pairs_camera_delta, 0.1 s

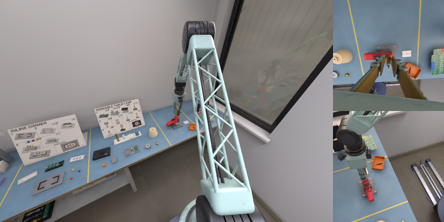R 115 26 1152, 0 81 59, 97 -15 21, 26. Camera 866, 0 -81 -59

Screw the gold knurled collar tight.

position x=+0 y=+1 z=+1 rotation rx=+0.0 ry=+0.9 rz=+0.7 grip=+15
